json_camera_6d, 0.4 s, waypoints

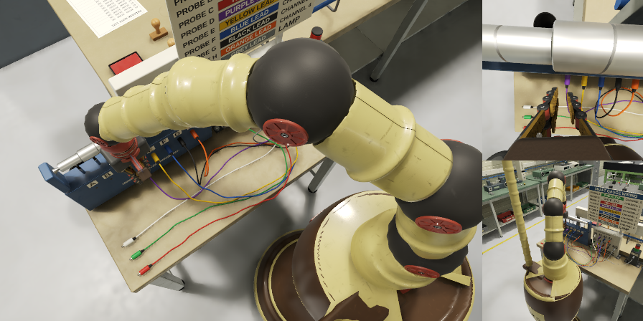R -267 29 885, -6 35 93, 75 -60 28, 19. Camera 986, 2 -40 -92
{"arm": {"position": [-0.267, 0.029, 0.885], "rotation": [-0.662, -0.714, 0.228, 0.747, -0.604, 0.278], "gripper": 0.019}}

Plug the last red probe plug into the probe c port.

{"arm": {"position": [-0.247, 0.099, 0.840], "rotation": [-0.913, -0.398, 0.091, 0.401, -0.834, 0.380], "gripper": 0.019}}
